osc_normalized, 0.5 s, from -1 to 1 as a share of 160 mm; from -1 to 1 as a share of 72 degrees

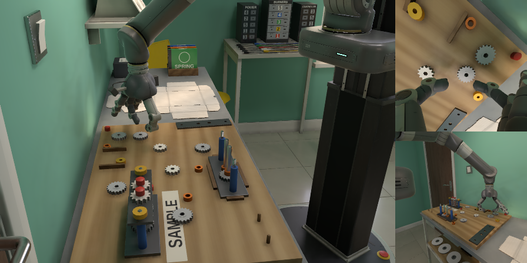R 619 -251 64, -1 0 -100, 16 -99 0, 49, tips 0 -38 159, 30 124 157, 0 35 161, -30 119 162. Base. Camera 1016 761 555, -46 -78 -43, -86 51 0

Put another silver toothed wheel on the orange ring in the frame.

[0.020, -0.076, -0.066, 0.005, 0.004, -0.031, 0.35, 0.000, 0.000, 0.000, 0.000, 0.000, 0.000, 0.000, 0.000, 0.000, 0.000, 0.000, 0.000, 0.000, 0.000, 0.000]
